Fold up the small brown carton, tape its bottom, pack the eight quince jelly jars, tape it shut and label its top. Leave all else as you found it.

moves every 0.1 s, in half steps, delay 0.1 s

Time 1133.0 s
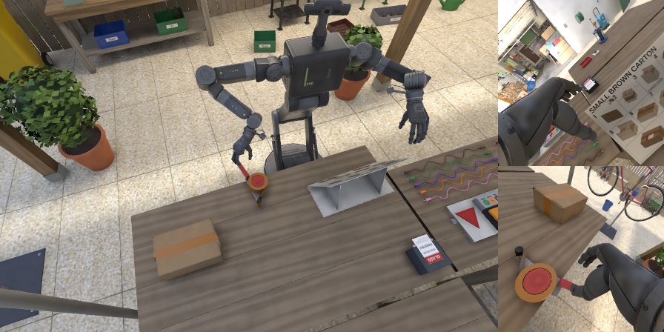C557 R480779438512597479414500449048t515517625i521581625m504581625r491531572l476530576e439700504 L661728434502597476495524597093t515507624i521399626m504399626r487398622l473401605e702730519

hold
R502502500
R500516500
R498536501
R497560503
R497576503
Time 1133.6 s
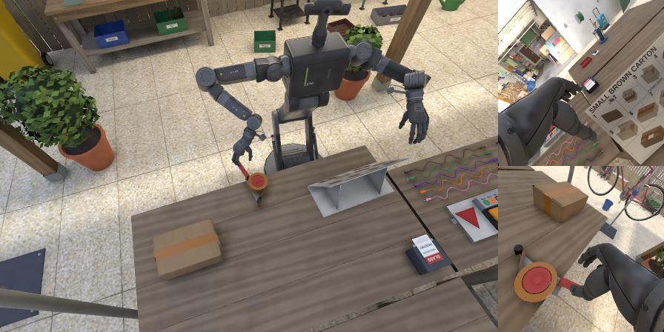C557 R480784439512597479414500449048t515517625i521581625m504581625r491531572l476530576e439705503 L661728434502597476495524597093t515507624i521399626m504399626r487398622l473401605e702730519

R497586503
R497590503
R500584502
R500572500
R500552500e509540498
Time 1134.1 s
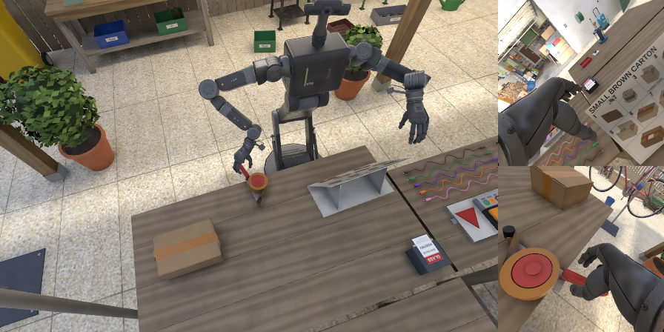C557 R479805439513597479414500449048t515517625i521581625m504581625r491531572l476530576e440721503 L661728434502597476495524597093t515507624i521399626m504399626r487398622l473401605e702730519

R502538500e507526496
R502518500
R502506500
R500498500
hold
